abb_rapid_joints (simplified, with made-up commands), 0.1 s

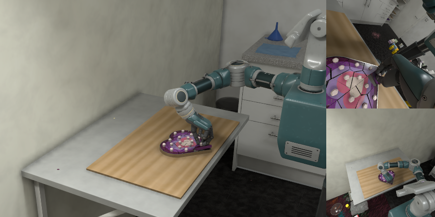R joints 85 26 -95 91 111 -112 -137, 414 -75 57, 0 0 -100, -89 -45 0, 4, tips 15 38 124, 24 54 125, 6 60 125, -10 43 56, -22 42 51. Torso joints 628. Base. Camera -103 1299 849, 41 -82 -41, -89 -45 2
MoveAbsJ [85.1,25.9,-94.9,91.5,110.8,-111.8,-137.3], v10, fine, tool0;
g_MoveTo 3.7;
Set_thumb [14.8,38.3,124.3];
Set_index [24.3,54.5,125.0];
Set_middle [5.7,59.6,124.9];
Set_ring [-9.9,43.0,55.5];
Set_little [-21.8,41.7,50.8];
Set_torso [628.4];
Set_base [0.0,0.0,0.0];

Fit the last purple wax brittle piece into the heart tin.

MoveAbsJ [84.9,25.7,-95.1,91.2,110.5,-111.9,-137.4], v20, fine, tool0;
g_MoveTo 0.0;
Set_thumb [16.1,47.5,121.0];
Set_index [23.2,50.6,123.5];
Set_middle [5.6,54.1,122.5];
Set_ring [-10.0,43.2,55.2];
Set_little [-21.1,40.9,51.6];
Set_base [0.0,-0.1,0.0];
